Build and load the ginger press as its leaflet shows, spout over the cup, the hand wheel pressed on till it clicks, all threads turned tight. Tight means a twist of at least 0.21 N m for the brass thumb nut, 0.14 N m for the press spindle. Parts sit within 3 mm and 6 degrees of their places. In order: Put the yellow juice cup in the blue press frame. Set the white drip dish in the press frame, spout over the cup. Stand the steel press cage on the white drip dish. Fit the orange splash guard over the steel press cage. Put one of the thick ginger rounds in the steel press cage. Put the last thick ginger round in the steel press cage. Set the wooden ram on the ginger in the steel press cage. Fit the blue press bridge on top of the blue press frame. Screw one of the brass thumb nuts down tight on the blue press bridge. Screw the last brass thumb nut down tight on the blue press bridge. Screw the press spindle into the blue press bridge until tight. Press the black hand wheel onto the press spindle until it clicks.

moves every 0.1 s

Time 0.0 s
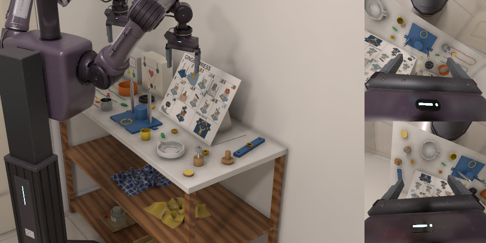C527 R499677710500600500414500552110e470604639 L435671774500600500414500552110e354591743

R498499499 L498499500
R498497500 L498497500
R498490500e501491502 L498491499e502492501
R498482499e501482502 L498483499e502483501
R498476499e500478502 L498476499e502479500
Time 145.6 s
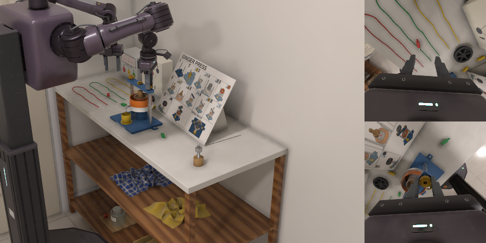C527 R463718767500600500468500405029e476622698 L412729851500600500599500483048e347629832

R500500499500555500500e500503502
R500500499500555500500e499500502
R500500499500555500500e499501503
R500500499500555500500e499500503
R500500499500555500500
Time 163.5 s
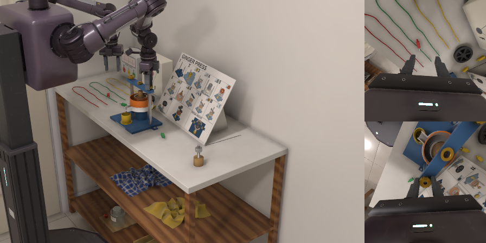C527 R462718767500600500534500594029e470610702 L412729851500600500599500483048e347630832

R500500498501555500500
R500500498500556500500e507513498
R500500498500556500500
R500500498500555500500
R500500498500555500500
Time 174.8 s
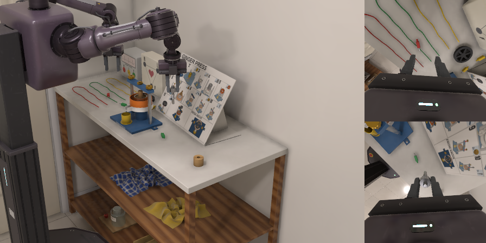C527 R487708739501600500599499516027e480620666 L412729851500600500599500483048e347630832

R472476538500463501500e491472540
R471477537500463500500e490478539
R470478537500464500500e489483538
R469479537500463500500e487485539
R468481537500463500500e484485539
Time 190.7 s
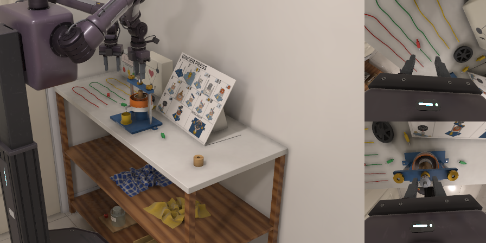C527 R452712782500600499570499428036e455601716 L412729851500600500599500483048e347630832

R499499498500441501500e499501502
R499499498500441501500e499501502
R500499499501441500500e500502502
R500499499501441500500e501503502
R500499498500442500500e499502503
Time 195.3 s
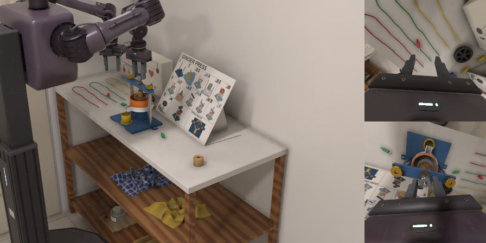C527 R451712782500600500415500552037e468620713 L412729851500600500599500483048e347630832

R499499498500443500500e492486504
R499499499500442500500
R500499499500441500500
R500499498500441500500e490485504
R500499498500442500500
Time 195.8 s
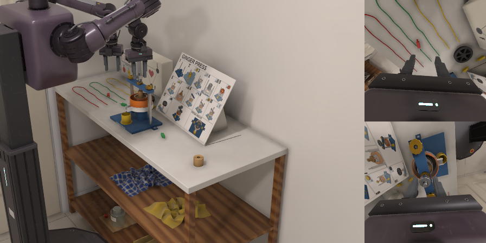C527 R451712782500600500415500447037e464612714 L412729852500600500599500483048e347630832

R500499498500442500500
R499500498500441500500e487485505
R500499498500441500500
R500499498500441500500
R500499498500441501500
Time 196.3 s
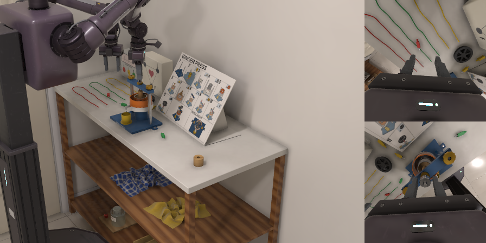C527 R451712782500600499510499401037e457603716 L412729851500600500599500483048e347630832

R500499498500442501500e494497503
R500499499501442500500e498500502
R500500499501441500500e499501502
R500499498500441500500e500502502
R499499498500441500500e501504502
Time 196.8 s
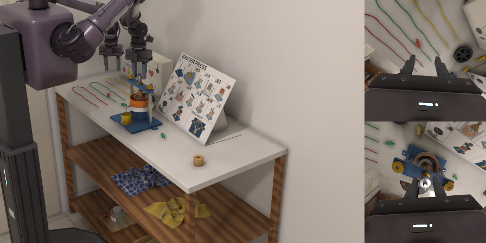C527 R452712782500600499594500466037e455602716 L412729851500600500599500483048e347630832

R499499499500442500500e499502502
R500500499500441500500e498501503
R500499498500441501500e499501502
R500499498500441501500e501503502
R500499498500446500464e499502503
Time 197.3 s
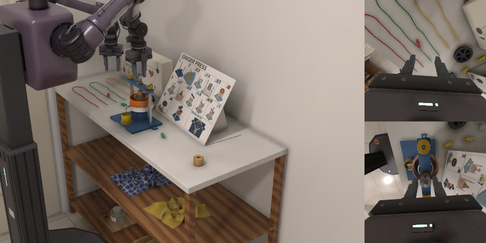C527 R451712782500600499572501569037e455601716 L412729851500600500599500483048e347630832

R500499499500466500500
hold
R500500498
hold
hold
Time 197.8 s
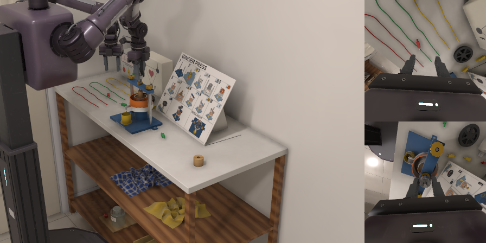C527 R451712782500600499548501588031e455601717 L412729851500600500599500483048e347630832

hold
hold
R500499498500504500500e504506501
R500499498501525500500e514517499
R500499498501547500500
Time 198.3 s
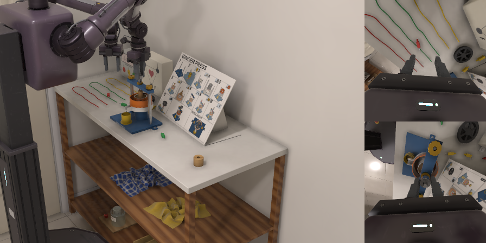C527 R451712782500600499562500579027e458604716 L412729852500600500599500483048e347630832

R500499498500556500500
R500499498500558500500
R500499498501559499500
R499499498500559499500
R499499498500559500500e505513501
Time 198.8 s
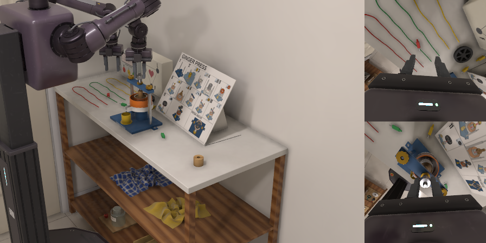C527 R452713782500600500600500492027e465614714 L412729852500600500599500483048e346630832

R499499498500558499500
R499499498500558499500
R499499498500559500500e504512502
R499500498500559500500e500503502
R499500498500559499500e498501503
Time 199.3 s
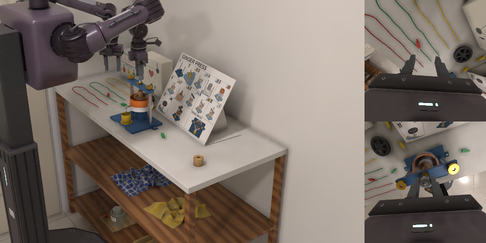C527 R452713782500600500525500403027e467618713 L412729851500600500599500483048e346630832

R499500498500558500500e498501503
R499500498500558500500e499503503
R499500498500559500500e498502504
R499500499500559500500e499503503
R499500499500559500500e499502503
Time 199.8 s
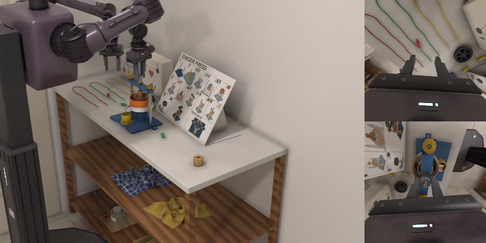C527 R452713782500600500424500435027e467619713 L412729851500600500599500483048e347630832

R499500499500559500500e498501503
R499500499500559500500e499502502
R499500499500559500500e499501502
R500500499500559500500
R500500499500555500500e502510502
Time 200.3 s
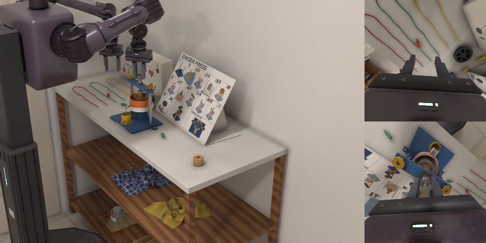C527 R451713782500600500408500540027e468620713 L412729851500600500599500483048e347630832

R500500499500534500500
R500499499500512500500
hold
hold
R500499499500499500510
R500499499500499500509
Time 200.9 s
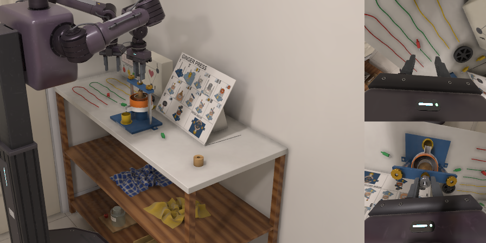C527 R451713782500600500425500566027e468621713 L412729851500600500599500483048e347630832

hold
hold
R500500498500496500500
R500500497500475500500
R500499497500453500500
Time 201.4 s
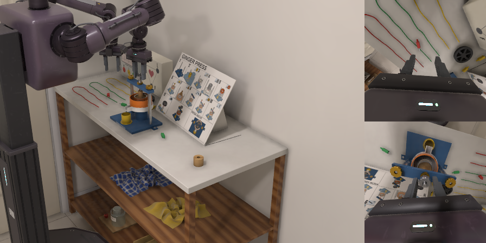C527 R452713782500600500415500552036e468620713 L412729852500600500599500483048e347630832

R499499498500444500500e492486504
R499499499500443500500
R500499499500443500500
R500499498500442500500e490485504
R500499498500442500500
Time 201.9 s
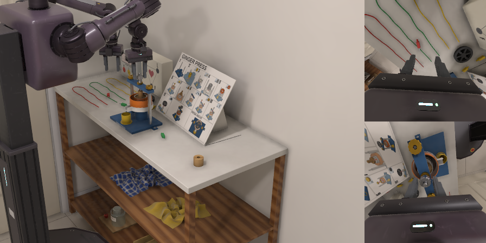C527 R451713782500600499414500449036e464612715 L412729852500600500599500483048e347630832

R500499498500442500500
R499499498500442501500e488486504
R500499498500443501500
R500499498501443500500
R500500498501442500500e495496503
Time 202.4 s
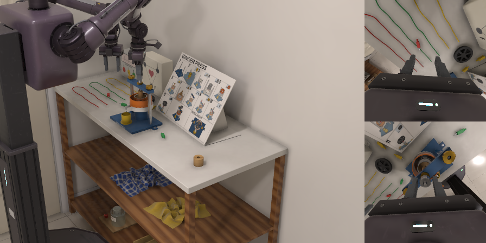C527 R451713782500600500506500400036e458604716 L412729851500600500599500483048e347630832

R500500498500442500500e499502503
R500500499500442500500e500504503
R500499499500442500500e500503502
R499499498500442500500e500503502
R499499498500443500500e499501502
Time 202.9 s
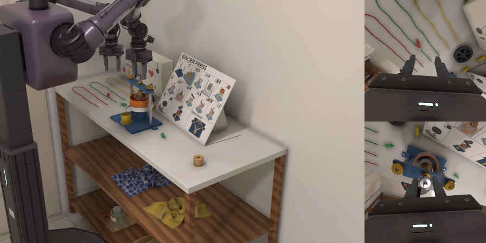C527 R451713782500600499592499461036e457604716 L412729851500600500599500483048e347630832

R500499498500442501500e499501502
R500499498500442501500e500502502
R500500499500442500500e500503502
R500500499500442500500e500503502
R500499498500442500500e499501502
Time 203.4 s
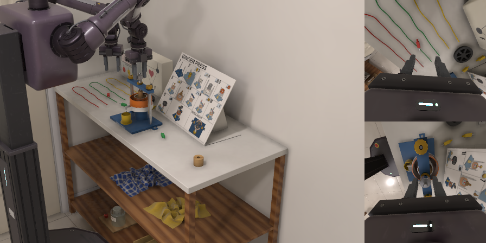C527 R452713782500600499577500564036e457604716 L412729851500600500599500483048e347630832

R499499498500442500500e499500502
R499499498500443500500e500502502
R500500498500442501500
R500500499500446501464
R500499499500467500500
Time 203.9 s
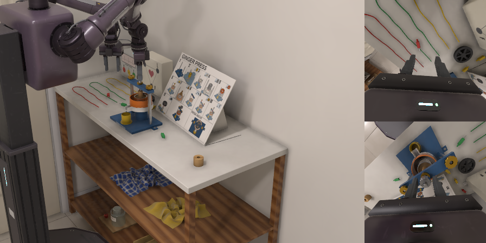C527 R451713782500600500479500598036e455602717 L412729851500600500599500483048e347630832

R500499498500489500500
hold
R500499498
hold
hold
hold
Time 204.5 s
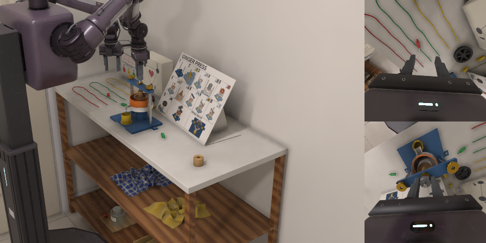C527 R451713782500600499470501595027e454601717 L412729851500600500599500483048e347630832

R500499499500523500500
R500499499500547500500
R500499499500555500500
R500499498500556499500
R500499498500556499500
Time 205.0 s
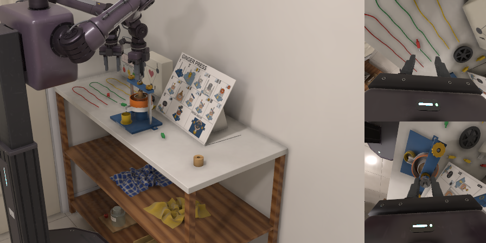C527 R451713782500600499554501584027e460607715 L412729851500600500599500483048e347630832

R500499498500556500500
R500499498500555500500
R500499498500555499500
R500499498500556499500
R499499498500556500500
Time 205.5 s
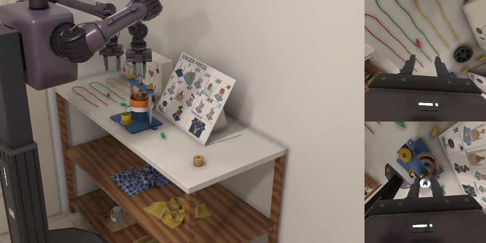C527 R452713782500600499600500494027e466616714 L412729851500600500599500483048e347630832

R499499498500555499500
R499499498500555499500e500505502
R499499498500556499500e498500503
R499499498500556499500e498500503
R499499498500556499500e498499502
